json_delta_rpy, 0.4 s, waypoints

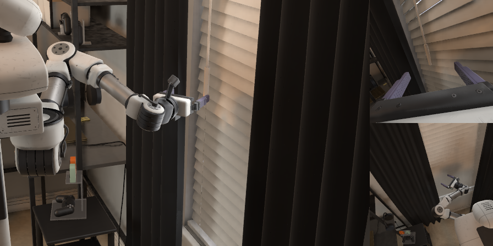R 713 116 1245, 79 62 1, 62 -79 0, 110. Camera 21 -1335 1742, 40 85 -34, 91 -41 4

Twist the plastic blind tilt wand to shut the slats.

{"arm": {"position": {"x": -6.2, "y": -3.4, "z": -0.7}, "rotation": {"roll": 0.0, "pitch": 0.1, "yaw": -0.1}}}
